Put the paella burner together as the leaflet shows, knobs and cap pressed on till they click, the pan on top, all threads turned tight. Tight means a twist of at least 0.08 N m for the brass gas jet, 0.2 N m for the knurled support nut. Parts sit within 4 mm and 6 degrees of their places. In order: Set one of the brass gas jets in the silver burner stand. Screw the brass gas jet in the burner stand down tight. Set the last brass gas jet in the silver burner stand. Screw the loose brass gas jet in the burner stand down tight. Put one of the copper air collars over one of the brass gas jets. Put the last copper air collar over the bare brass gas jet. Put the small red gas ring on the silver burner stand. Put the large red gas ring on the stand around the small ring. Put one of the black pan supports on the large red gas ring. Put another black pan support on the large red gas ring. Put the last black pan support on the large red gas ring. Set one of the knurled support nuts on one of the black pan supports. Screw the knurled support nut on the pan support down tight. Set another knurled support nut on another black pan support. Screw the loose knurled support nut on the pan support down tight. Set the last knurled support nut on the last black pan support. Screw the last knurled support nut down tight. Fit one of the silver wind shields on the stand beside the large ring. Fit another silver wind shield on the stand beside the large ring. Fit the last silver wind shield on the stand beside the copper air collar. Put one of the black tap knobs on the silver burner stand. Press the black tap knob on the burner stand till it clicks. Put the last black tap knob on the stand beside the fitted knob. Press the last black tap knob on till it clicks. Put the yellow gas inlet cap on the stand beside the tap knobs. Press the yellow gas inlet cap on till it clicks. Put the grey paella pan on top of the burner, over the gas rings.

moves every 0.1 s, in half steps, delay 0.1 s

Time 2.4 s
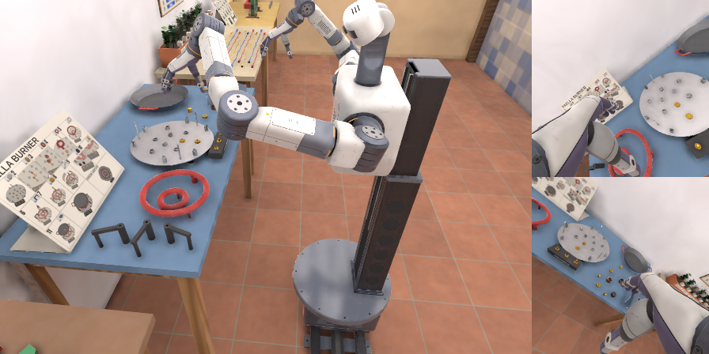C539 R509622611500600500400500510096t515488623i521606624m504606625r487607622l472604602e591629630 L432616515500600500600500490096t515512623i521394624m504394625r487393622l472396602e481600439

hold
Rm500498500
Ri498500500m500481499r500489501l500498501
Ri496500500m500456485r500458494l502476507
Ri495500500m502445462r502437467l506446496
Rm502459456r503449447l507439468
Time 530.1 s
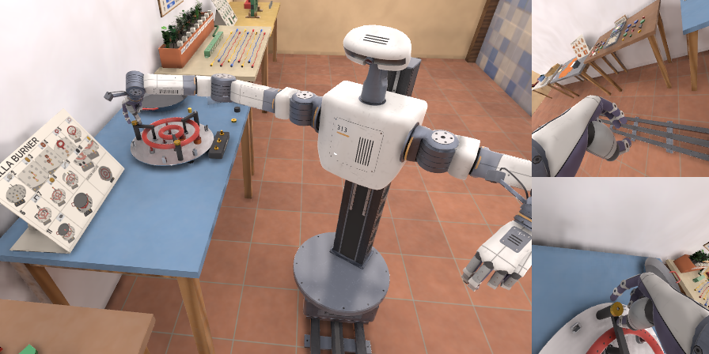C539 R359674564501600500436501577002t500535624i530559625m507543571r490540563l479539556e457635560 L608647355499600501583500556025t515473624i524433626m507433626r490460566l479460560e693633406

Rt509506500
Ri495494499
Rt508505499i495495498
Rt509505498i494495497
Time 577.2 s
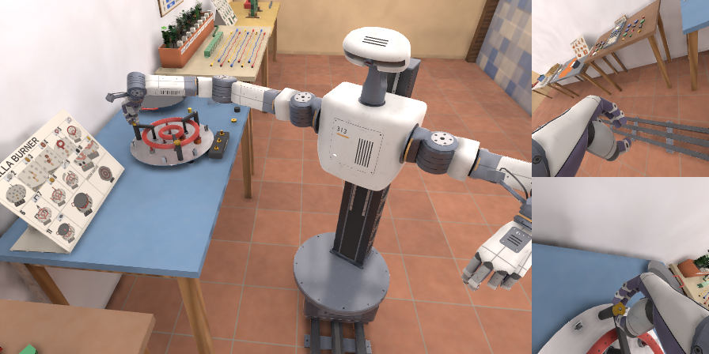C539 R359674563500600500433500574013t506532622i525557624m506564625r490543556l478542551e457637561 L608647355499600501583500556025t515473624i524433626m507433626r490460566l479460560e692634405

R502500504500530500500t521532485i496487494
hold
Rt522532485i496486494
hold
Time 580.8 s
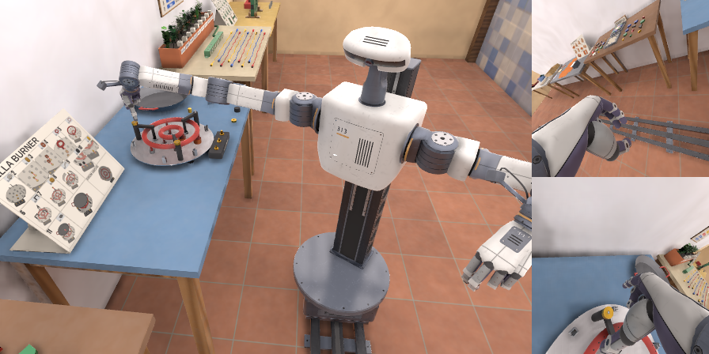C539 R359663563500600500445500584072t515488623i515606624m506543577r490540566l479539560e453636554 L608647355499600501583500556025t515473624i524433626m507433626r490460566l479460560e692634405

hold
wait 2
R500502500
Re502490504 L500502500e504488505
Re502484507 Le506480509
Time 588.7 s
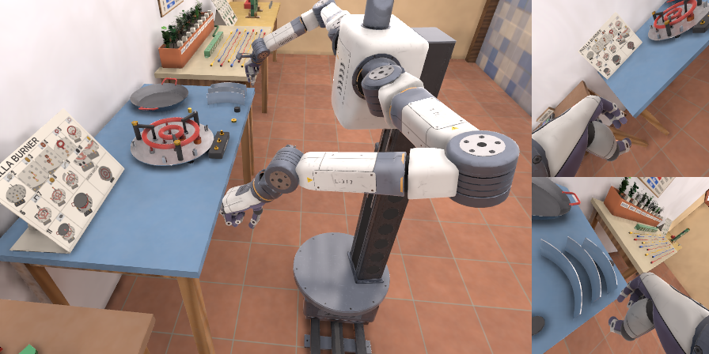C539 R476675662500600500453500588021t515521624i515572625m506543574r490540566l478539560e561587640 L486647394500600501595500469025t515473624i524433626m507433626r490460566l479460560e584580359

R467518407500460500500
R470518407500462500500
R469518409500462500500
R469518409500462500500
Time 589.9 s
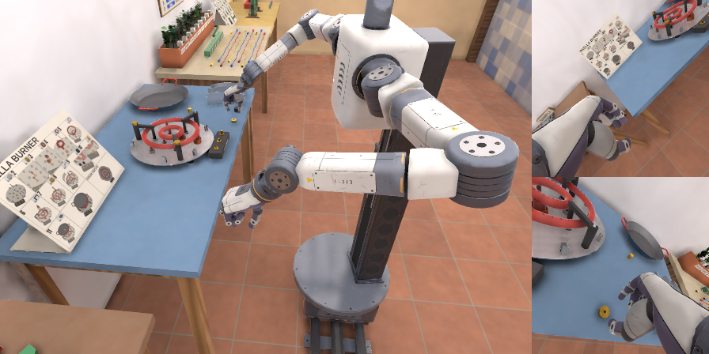C539 R458688612500600500406500535024t515520624i515574625m506543574r490540566l479539560e546599637 L486647394500600501595500469025t515473624i524433626m507433626r490460566l479460560e584580359

hold
hold
hold
R500516500
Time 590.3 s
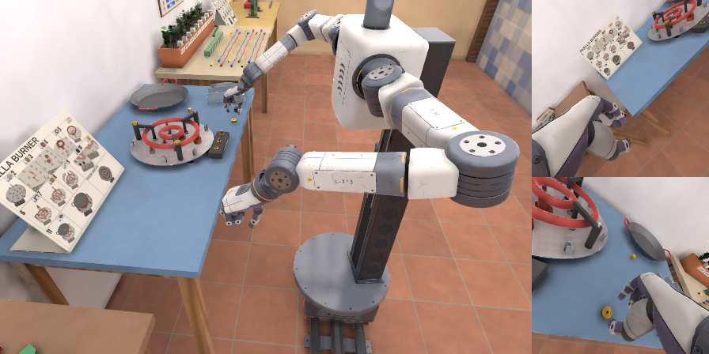C539 R458688612500600500406500535024t515520624i515574625m506543574r490540566l479539560e546599637 L486647394500600501595500469025t515473624i524433626m507433626r490460566l479460560e584580359

R500532500
R500544500
R500544500
R500536500
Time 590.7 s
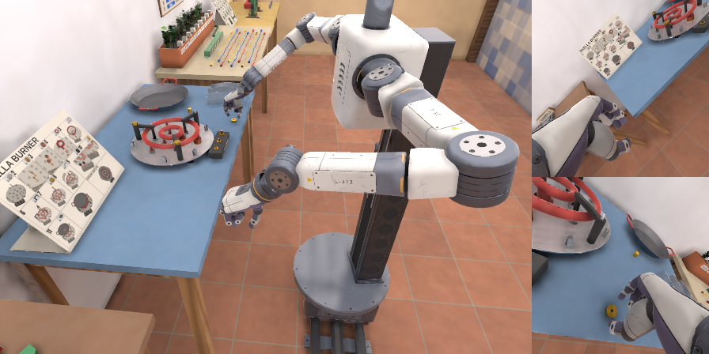C539 R458696612500600500406500535024t515520624i515574625m506543574r490540566l479539560e544602636 L486647394500600501595500469025t515473624i524433626m507433626r490460566l479460560e584580359

R501526498
R500514500
hold
hold
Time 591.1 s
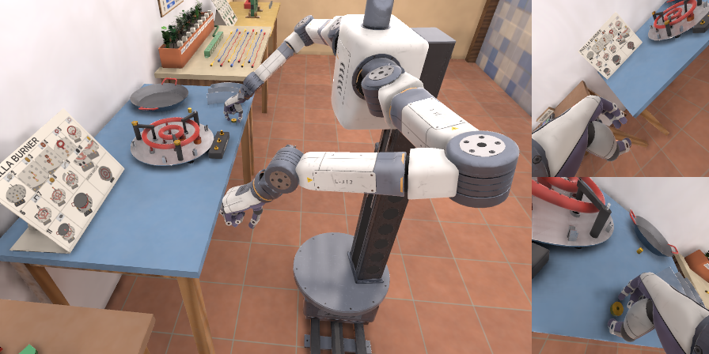C539 R458699612500600500406500535024t515520624i515574625m506543574r490540566l479539560e543604635 L486647394500600501595500469025t515473624i524433626m507433626r490460566l479460560e584580359

R500500500
hold
Rt500505500i500495500
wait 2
Rt500504500i500495500
Ri500495500
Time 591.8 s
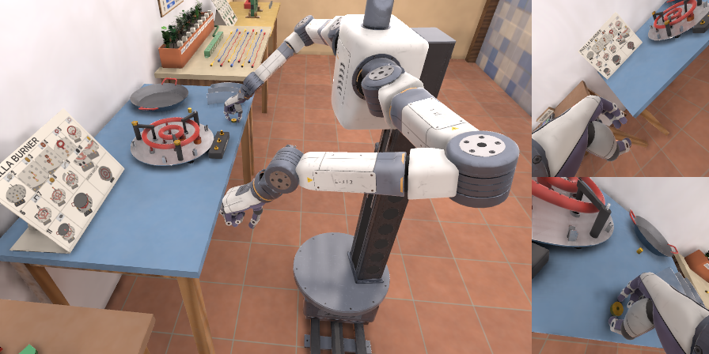C539 R458699612500600500406500535018t515524624i515570625m506543574r490540566l479539560e543604635 L486647394500600501595500469025t515473624i524433626m507433626r490460566l479460560e584580359

Rt500503500i500495500
Rt500503500i500495500
Rt499504500i500495500
Ri500494500
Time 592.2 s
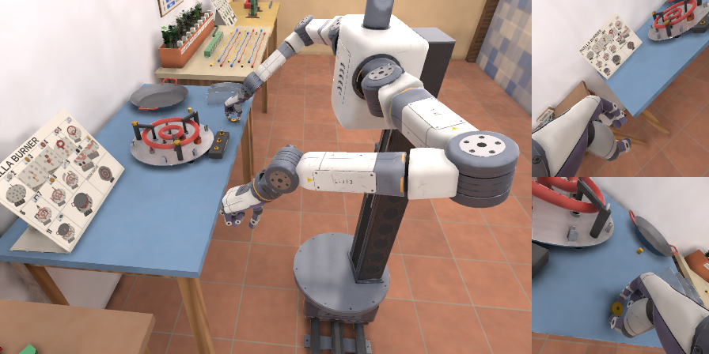C539 R458698612500600500406500535012t515528624i515566626m506543574r490540566l479539560e543604635 L486647394500600501595500469025t515473624i524433626m507433626r490460566l479460560e584580359

Rt500502500i500496499
Rt501507498i501491497m500500499r500500498l500500498
Rt502513496i502487495m500500497r500500497l501500497
Rt502515496i502487496
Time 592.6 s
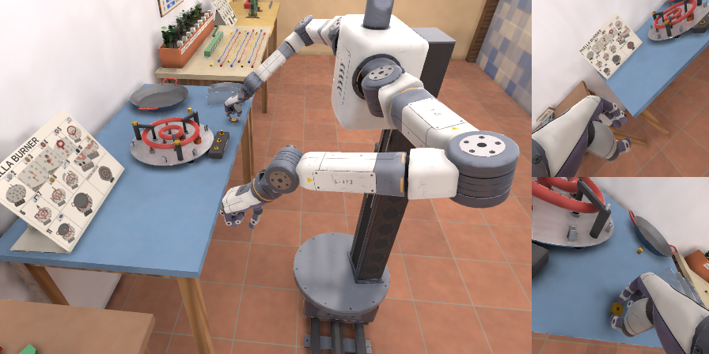C539 R458698612500600500406500535010t515528624i515563625m506543573r490540565l478539559e543604635 L486647394500600501595500469025t515473624i524433626m507433626r490460566l479460560e584580359

Rt502516496i502487496m500500497r500500497l501501497
Rt502515496m500500497r500500497
Rm500500497r500500497l500500498
Rm500500497r500500497l500500498
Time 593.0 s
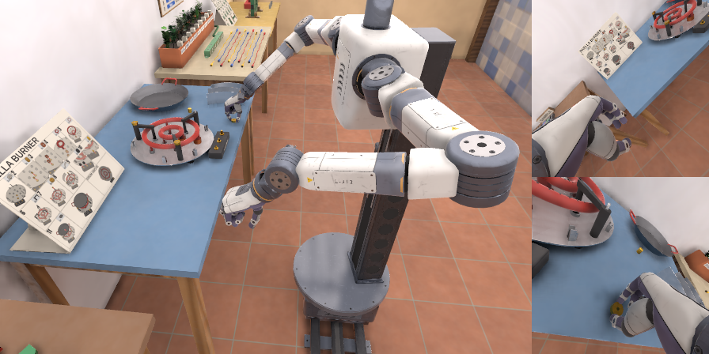C539 R458699612500600500406500535009t515529624i515563625m506543569r490540561l479540556e543604635 L486647394500600501595500469025t515473624i524433626m507433626r490460566l479460560e584580359

R500496500
R497472498m500500497r500501497l500501498
R491444496
R475420486500496500500m500500497l500501498
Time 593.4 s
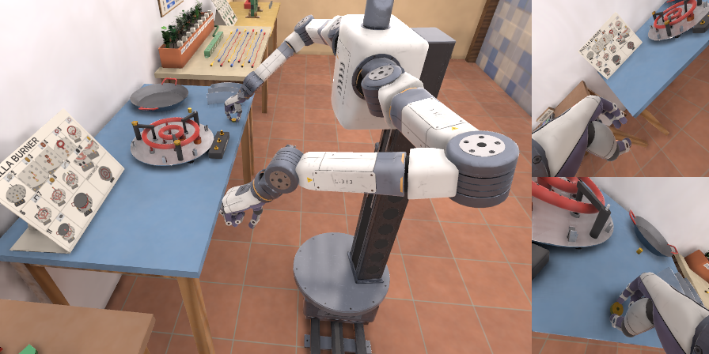C539 R458695612500600500406500535009t515529624i515563625m506544566r491540558l479541553e544602636 L486647394500600501595500469025t515473624i524433626m507433626r490460566l479460560e584580359

R457412474500492500500m500501498r499501498
R437420464500488500500
R421436455500484500500e451498482
R410456449500482500500m500501499r500502499l500501499
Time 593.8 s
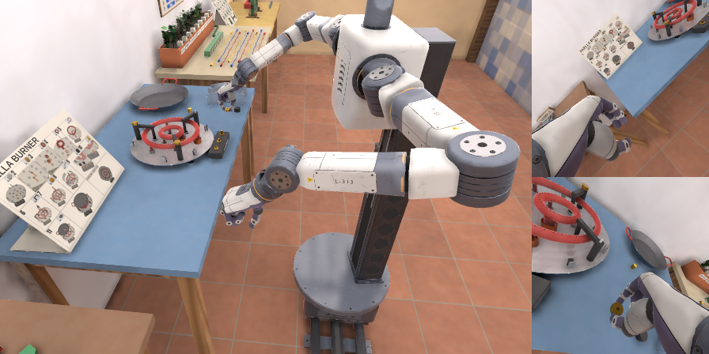C539 R446678605500600500404500528010t515529624i515563625m506544563r490541556l478541552e539600635 L486647394500600501595500469025t515473624i524433626m507433626r490460566l479460560e584580359

R407466447500482500500
R406472446500482500500
R409472448499484502500
R421476455499486502500
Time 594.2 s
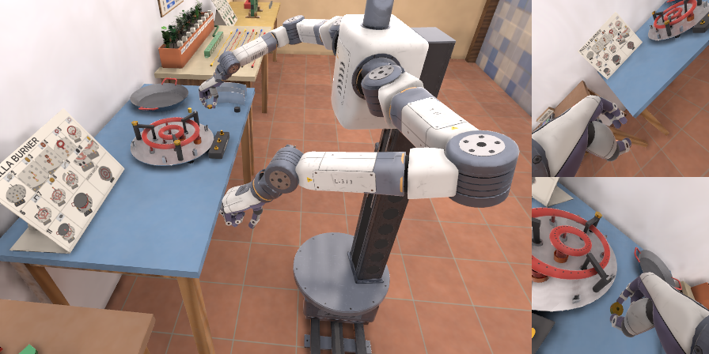C539 R429672596500600500401500517010t515529624i515563625m506545563r490543556l478542551e524603627 L486647394500600501595500469025t515473624i524433626m507433626r490460566l479460560e584580359

R438482463502488501500
R466490479
R488496493
R500500503499500502500
